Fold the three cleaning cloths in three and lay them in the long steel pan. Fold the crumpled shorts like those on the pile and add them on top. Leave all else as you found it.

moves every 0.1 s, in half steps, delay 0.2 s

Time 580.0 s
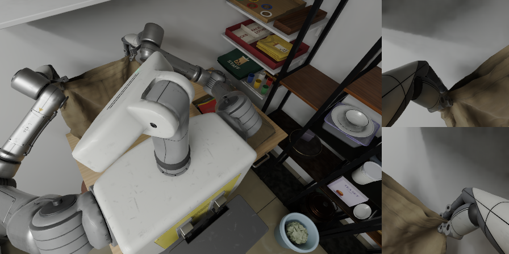C556 R429650451472595513431471566000t517540635i528551635m508554637r489551631e533661415 L366650403495595530546529416000t517461635i519445635m508448636r488449632e355648289

Rt504529488 Lt504469487
Rt504529488 Lt504469487
Rt504529488 Lt504469487
Rt504529488 Lt504469487
Rt504529488 Lt504469487
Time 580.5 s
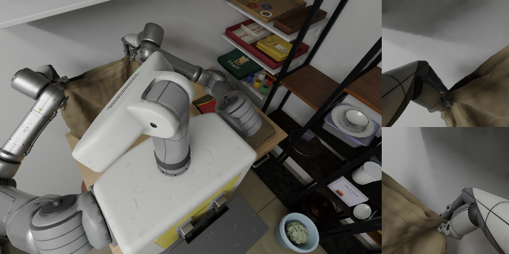C556 R429650451472595513431471566000t517540635i528551635m508554637r489551631e533661415 L366650403495595530546529416000t517461635i519445635m508448636r488449632e355648289

Rt504529488 Lt504469487
Rt504529488 Lt504469487
Rt504529488 Lt504469487
Rt504529488 Lt504469487
Rt504529488 Lt504469487
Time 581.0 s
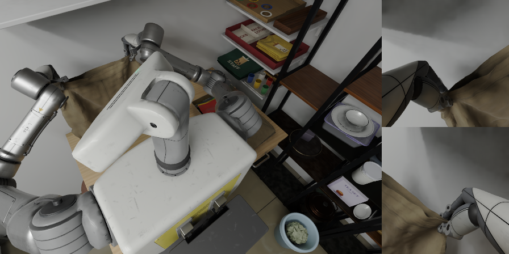C556 R429650451472595513431471566000t517540635i528551635m508554637r489551631e533661415 L366650403495595530546529416000t517461635i519445635m508448636r488449632e355648289

Rt504529488 Lt504469487
Rt504529488 Lt504469487
Rt504529488 Lt504469487
R502500496t504529488 L502500496t504469487
R502504496t504529488 L504504495t504469487
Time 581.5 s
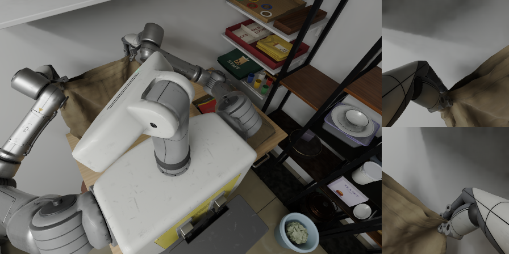C556 R429650451472595513431471566000t517540635i528551635m508554637r489551631e533661415 L366650403495595530546529416000t517461635i519445635m508448636r488449632e355648289

R505510494t504529488 L505510494t504469487
R508516491t504529488 L508516491503500500500t504469487
R511522487501500502500t504529488 L511520487t504469487e502514486
R511522484t504529488 L513522483t504469487
R513518483t504529488 L511518482t504469487
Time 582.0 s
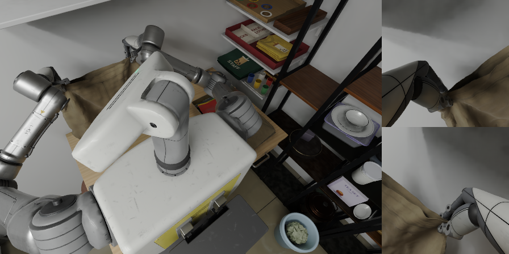C556 R430653450472595513431471566000t517540635i528551635m508554637r489551631e534662414 L367653402495595531546530416000t517461635i519445635m508448636r488449632e356650288

R514514482t504529488 L514516482t504469487
R516512481t504529488 L514512482t504469487
R516510478t504529488 L515510479t504469487
R516510478t503529488 L518510477t504469487
R518508477t503529488 L518508474t504469487
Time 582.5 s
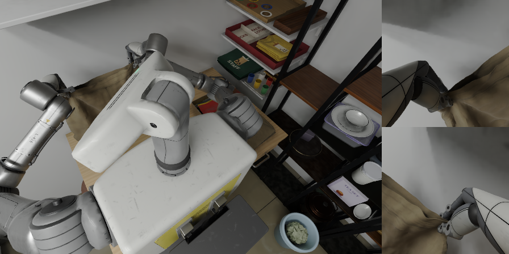C556 R433658447471595514431470566000t517540635i528551635m508554637r489551631e538667411 L370658398495595531546530417000t517461635i519445635m508448636r488449632e357653284

R519508476t504529488 L518506474t504469487
R520506473t504529488 L520508473t504469487
R521506472t503529488 L523506473t504469487
R523504473t503529488 L521504475t504469487
R519500476t504529488 L519500476t504469487
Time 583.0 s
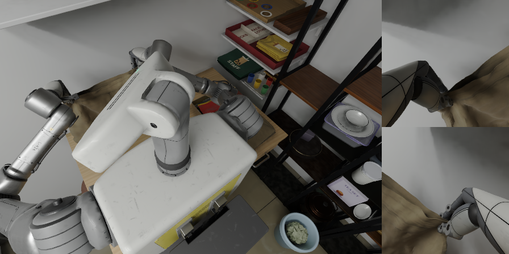C556 R437661441471595514432470566000t517540635i528551635m508554637r489551631e542670409 L374661392495595531546530417000t517461635i519445635m508448636r488449632e357656280

R516500481t504529488 L515498479t504469487
R511498484t503529488 L511498484t504469487
Rt503529488 Lt504469487
Rt503529488 Lt504469487
Rt503529488 Lt504469487
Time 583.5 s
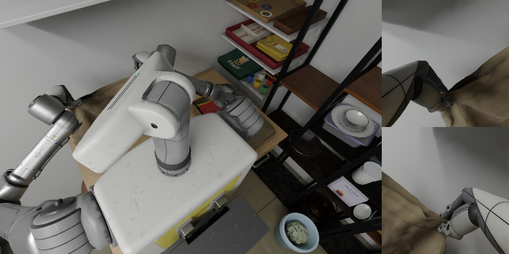C556 R441661436471595514432470566000t517540635i528551635m508554637r489551631e546672407 L378661387495595531546530417000t517461635i519445635m508448636r488449632e358658277

Rt503529488 L500498497t504469487
Rt504529488 Lt504469487
Rt504529488 Lt504469487
Rt503529488 Lt504469487
Rt503529488 Lt504469487
Rt503529488 Lt504469487
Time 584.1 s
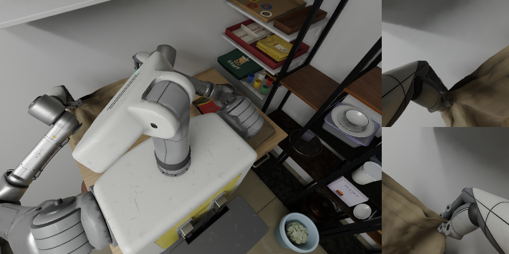C556 R441662435472595514431470566000t517540635i528551635m508554637r489551631e546672407 L378662387495595531546530417000t517461635i519445635m508448636r488449632e358658277

Rt503529488 Lt504469487
Rt503529488 Lt504469487
Rt503529488 Lt504469487
Rt503529488 Lt504469487
Rt503529488e508486511 Lt504469487
Rt503529488e530454530 Lt504469487
Rt503529488e545426544 Lt504469487
Rt503529488e549410546 Lt504469487
Rt503529488e544406542 Lt504469487
Rt503529488e536402538 Lt504469487
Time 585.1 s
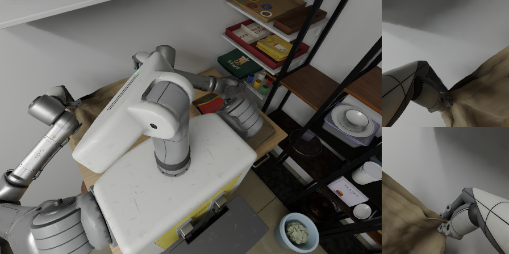C556 R441662435472595514431470566000t517540635i528551635m508554637r489551631e551664412 L378662387495595531546530417000t517461635i519445635m508448636r488449632e357658277

Rt503529488e529402533 Lt504469487
Rt503529488e523406528 Lt504469487
Rt503529488e515408524 Lt504469487
Rt503529488e511416519 L502498496t504469487
R506498495t503529488e506442511 L505498494t504469487
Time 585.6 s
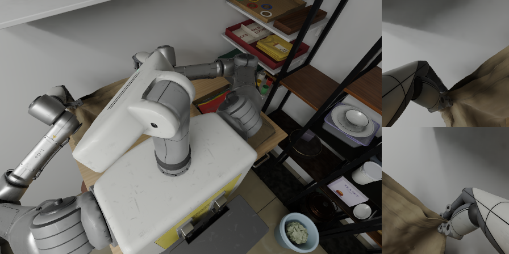C556 R441662435472595514431470566000t517540635i528551635m508554637r489551631e560640421 L378662387495595531546530417000t517461635i519445635m508448636r488449632e358658277

R510500490t503529488e507478502 L509502488t504469487
R514504482t503529488e506498498 L513506483t504469487
R516506478t503529488 L515508479t504469487
R518510474499502498500t503529488 L517510475498498501500t504469487
R518512474t503529488 L517510473t504469487e502504489
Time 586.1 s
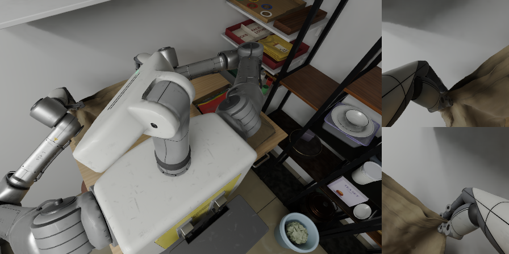C556 R443662433472595514431470566000t517540635i528551635m508554637r489551631e563628423 L380663385495595531546530417000t517461635i519445635m508448636r488449632e358659276

R518512474t503529488 L520512473t504469487e502506486
R518512474t503529488 L518512474t504469487
R520512473500502500500t503529488 L520512473500498500500t504469487
R521512475t503529488 L518512474t504469487
R519514476t503529488 L519514476t504469487
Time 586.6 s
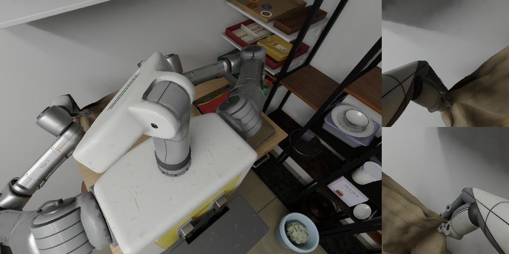C556 R447666428472595513432471567000t517540635i528551635m508554637r489551631e566631421 L384666380494595531547530417000t517461635i519445635m508448636r488449632e359662272

R518512474t503529488 L518514474t504469487
R518514474t503529488 L518514474t504469487
R519514476500502500500t503529488 L518514474t504469487
R519514476t504529488 L518514474500498500500t504469487
R518514474t504529488 L518514474t504469487
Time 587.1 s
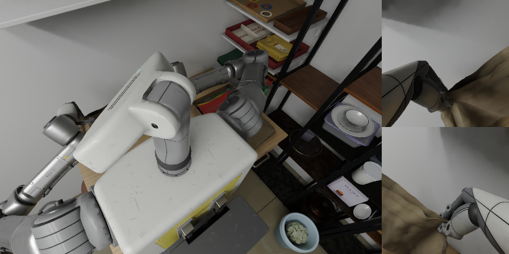C556 R452670421472595514433470568000t517540635i528551635m508554637r489551631e570634419 L389670373494595531548530417000t517461635i519445635m508448636r488449632e361666268

R518516474t503529488 L517514475t504469487
R517516475t503529488 L519516476t504469487
R517516475t503529488e510510493 L519516476t504469487e507510485
R517514475501502502500t504529488e508506494 L517516475t504469487e507510482
R516512478t504529488e503468508 L513514478501500502500t504469487e508510484
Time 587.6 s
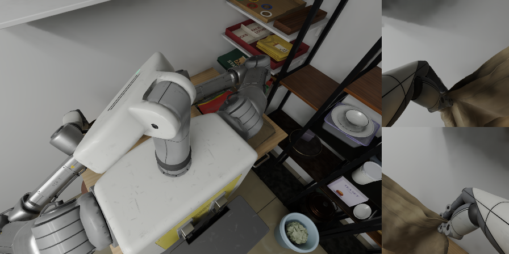C556 R457675415472595514433470568000t517540635i528551635m508554637r489551631e573639417 L394675367493595531549530418000t517461635i519445635m508448636r488449632e364670264

R511512477t503529488e486412528 L513512481t504469487e512516486
R510510480t503529488e467362539 L513510483t504469487e524530489
R514512482500500500500t504529488e454354536 L514512482503500500500t504469487e578582488
R519514481501500502500t504529488e447374526 L517516480t504469487e639630490
R522516479t503529488e444406519 L518518474501498502500t504469487e677638494
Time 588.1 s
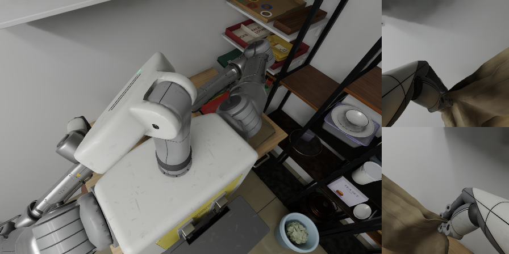C556 R460678410471594516434469569000t517540635i528551635m508554637r489551631e571625421 L397678362492595531548531418000t517461635i519445635m508448636r488449632e367675259

R522516476500500500500t503529488e443430514 L518518474502498503500t504469487e689614500
R519518479500500500500t503529488e444450511 L519516479t504469487e685588505
R515516479t503529488e446462510 L515516479502498503500t504469487e680562512
R511512484502500499500t503529488e456474508 L510514483t504469487e656538517
R508508487t503529488e465482506 L507512485501498502500t504469487e626522516
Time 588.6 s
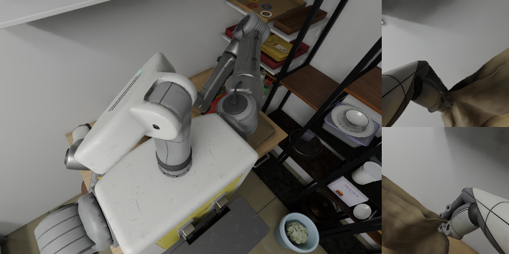C556 R464683406469594517435466568000t517540635i528551635m508554637r489551631e558602425 L401683358492594533548533419000t517461635i519445635m508448636r488449632e409704258

Rt503529488e480490503 L504506489t504469487e575510514
R501500494t503529488 Lt504469487
Rt503529488 Lt504469487
R499498496500500500500t503529488 Lt504469487
Rt503529488 Lt504469487
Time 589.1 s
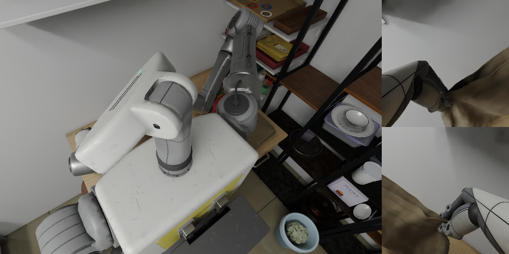C556 R466685404470594518435466568000t517540635i528551635m508554637r489551631e551599427 L403685355490594534549534420000t517461635i519445635m508448636r488449632e436710261

Rt503529488 Lt504469487
Rt503529488 Lt504469487
Rt503529488 Lt504469487
Rt503529488 Lt504469487
Rt503529488 Lt504469487
Rt503529488 Lt504469487
Rt503529488 Lt504469487
Rt503529488 Lt504469487
Rt503529488 Lt504469487
Rt503529488 Lt504469487
R499498498t503529488 L499498498t504469487
R497498500t503529488 L497498500t504469487 B499500500
R497498502t503529488 L496498501t504469487 B497500500
R497496502t503529488 L496498501t504469487 B496500500
R497496502t503529488 L494498502t504469487 B495499500
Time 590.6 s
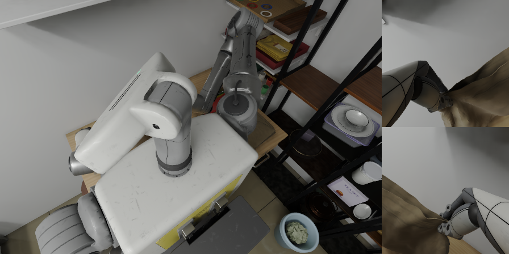C556 R466685404470594518435466568000t517540635i528551635m508554637r489551631e551599427 L403685355490594534549534420000t517461635i519445635m508448636r488449632e436710261

R494496505t503529488 L494498505t504469487 B495499500
R490498507t503529488 L492498509t504469487 B493499500
R489498508t503529488e487492499 L490498510t504469487 B493500500
R489498508t503529488 L487498509t504469487 B492499501
R487496509t503529488 L487498509t504469487 B491499501
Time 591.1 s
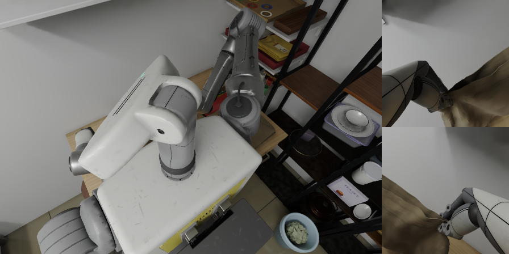C556 R466685404470594518435466568000t517540635i528551635m508554637r489551631e553598425 L403685356490594534549534420000t517461635i519445635m508448636r488449632e436710261

R487496512t503529488 L486498511t504469487 B489499500
R488496514t503529488 L487496512t504469487 B489499500
R486496515t503529488 L485496513t504469487 B488499500
R485498516t503529488e487492499 L485498516t504469487 B487499500
R483498517t503529488e487492499 L481500519t504469487 B487499500
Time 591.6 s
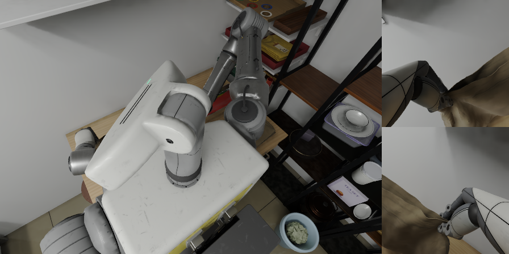C556 R466685404470594517435466568000t517540635i528551635m508554637r489551631e554596421 L402685356490594534549534420000t517461635i519445635m508448636r488449632e436709260

R480498517t503529488e484496499 L480498517t504469487 B486498501
R480498520t503529488e487496499 L479498518t504469487 B485498501
R481496521t503529488e490492500 L480496520t504469487 B485499500
R483496520t503529488e490494500 L481496521t504469487 B485499500
R480496520500502500500t503529488e486496501 L478498521t504469487 B484499500
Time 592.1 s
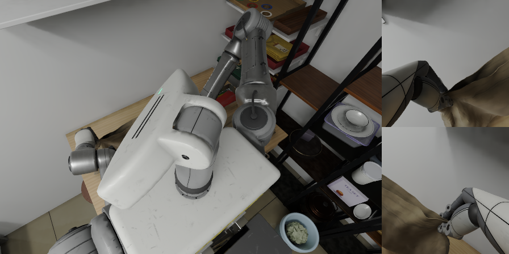C556 R466685404470594517435466568000t517540635i528551635m508554637r489551631e556594416 L402686356490594534549534420000t517461635i519445635m508448636r488449632e437708259

R477498522t503529488e487496502 L477498522t504469487 B483498501
R477496522t503529488e486496501 L478498521t504469487 B483498500
R478496524t503529488e486494501 L478498524t504469487 B483498501
R479496525t503529488e486496501 L478496524t504469487 B482499500
R478498524t503529488e486500501 L476496525t504469487 B482498500
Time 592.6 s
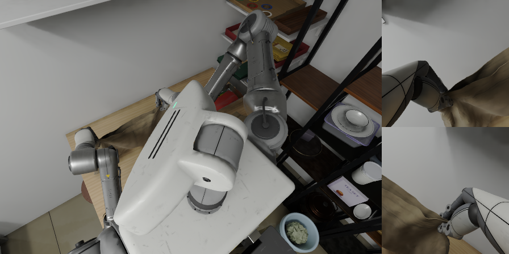C556 R465685404470594517436467569000t517540635i528551635m508554637r489551631e559593410 L402685356490594534549534420000t517461635i519445635m508448636r488449632e438707258

R477498522t503529488e483500500 L475498523t504469487 B482498500
R478496524t503529488e483500500 L478498524t504469487 B482498501
R476496525t503529488e483502500 L476498525t504469487 B482499501
R478496524t503529488e483504500 L476498525t504469487 B482498501
R478496524t503529488e483500500 L475496523t504469487 B482498500
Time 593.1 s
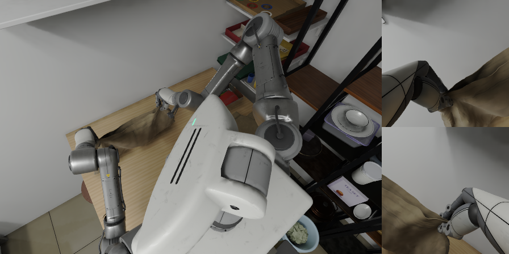C556 R466685404470594517435467569000t517540635i528551635m508554637r489551631e561592403 L402685356490594534550534420000t517461635i519445635m508448636r488449632e440704257

R478496524t503529488e480500500 L477496522t504469487 B482498500
R478498524t503529488e484504502 L478496524501502502500t504469487 B482499500
R478496524t503529488e487504502 L478498524t504469487 B483499501
R479496523t503529488e483504500 L477498522t504469487 B483498501
R478496521t503529488e480502500 L478498521t504469487 B484498500
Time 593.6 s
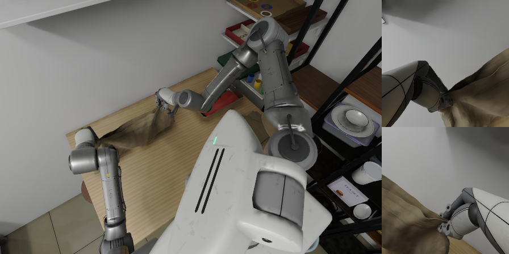C556 R465685405470594517435467569000t517540635i528551635m508554637r489551631e564592396 L402685356490594534549534420000t517461635i519445635m508448636r488449632e441702255

R479498523t503529488e480504500 L479498523t504469487 B484498500
R481496521t503529488e483506500 L481496521t504469487 B484499500
R483496520t503529488e483506500 L480498520t504469487 B484499501
R481496519t503529488e483504500 L481494519t504469487 B485499500
R482496516t503529488 L482496516t504469487 B486498500
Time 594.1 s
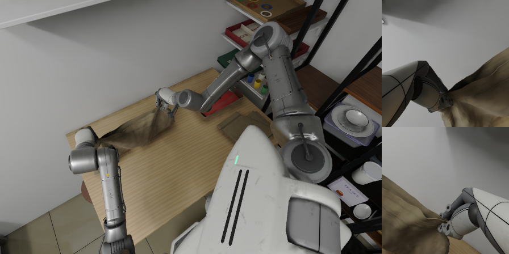C556 R465685405470594517435467568000t517540635i528551635m508554637r489551631e566592390 L402686357490594534549534420000t517461635i519445635m508448636r488449632e443699253

R483498517t503529488 L483498517t504469487 B487499500
R484496519t503529488 L483498517t504469487 B488499501
R485498516t503529488 L485498516t504469487 B488499501
R485496513t503529488 L485498513t504469487 B489499500
R488496511t503529488 L488496511t504469487 B490499500
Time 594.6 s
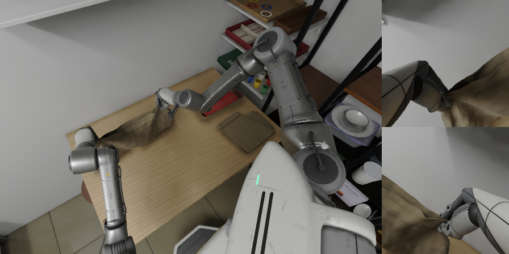C556 R465685405470594517435467568000t517540635i528551635m508554637r489551631e567593385 L402685357490594534549534420000t517461635i519445635m508448636r488449632e445696251

R490496510t503529488 L487496509t504469487 B491499500
R490498510t503529488 L487496509t504469487 B491499501
R493498510t503529488e484502499 L490498510t504469487 B492499500
R492498506t503529488 L492498506t504469487 B493499500
R494496505t503529488 L494498505t504469487 B494500500
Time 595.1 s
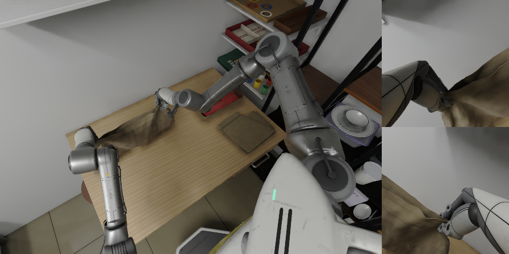C556 R465685405470594517435466568000t517540635i528551635m508554637r489551631e568594381 L402685356490594534549534420000t517461635i519445635m508448636r488449632e446694250

R495496504t503529488 L495498504t504469487 B495500500
R497496502t503529488 L497496502t504469487 B497500500
Rt503529488 L497496500t504469487 B498499500
R498498501t503529488 L498498501t504469487
Rt503529488 Lt504469487
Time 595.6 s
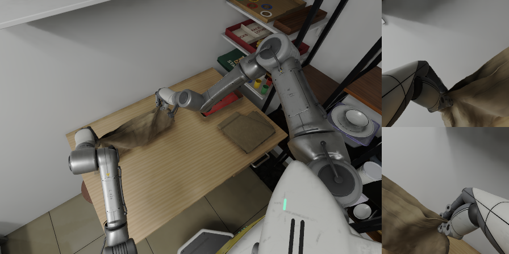C556 R465685405470594517435466568000t517540635i528551635m508554637r489551631e569594379 L402685356490594534549534420000t517461635i519445635m508448636r488449632e447693250

Rt503529488 L500496497t504469487
Rt503529488 Lt504469487
Rt503529488 Lt504469487
Rt503529488 Lt504469487
Rt503529488 Lt504469487
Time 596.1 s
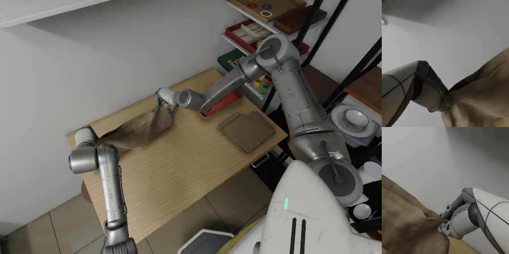C556 R465685405470594517435466568000t517540635i528551635m508554637r489551631e569594379 L402685357490593534549534420000t517461635i519445635m508448636r488449632e447692250

Rt503529488 Lt504469487
Rt503529488 Lt504469487
Rt503529488 Lt504469487
Rt503529488 Lt504469487
Rt503529488 Lt504469487
Rt503529488e508522504 Lt504469487
Rt503529488e529550509 Lt504469487
R502498496t503529488e542572509 Lt504469487
Rt503529488e540580508 Lt504469487e498498504
